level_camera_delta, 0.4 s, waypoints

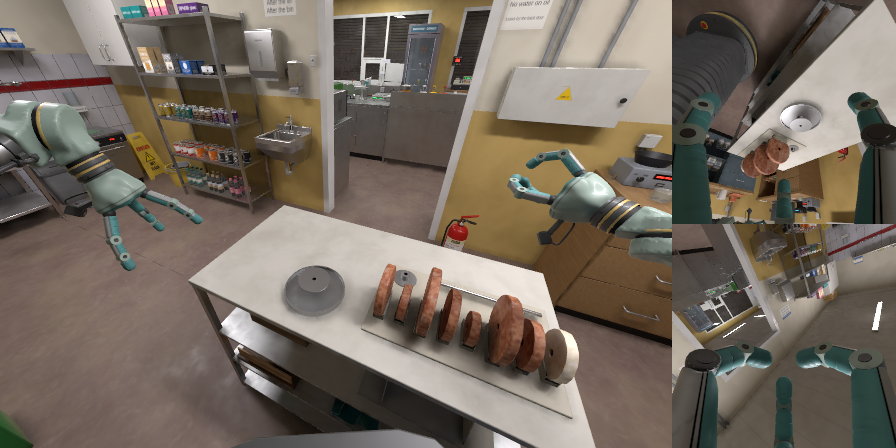R 398 210 491, -43 -7 90, -55 -77 -32, 29, tips 0 -22 133, 19 11 133, -19 11 133. L -375 318 414, 37 93 1, -63 25 73, 142, tips 0 82 147, 71 -41 147, -71 -41 147. Base. Camera 650, 0 57 82, 100 0 0

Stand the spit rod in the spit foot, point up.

R607566501460540462501t500500500i500500500m500500500 L500500500500500500500 B500500500
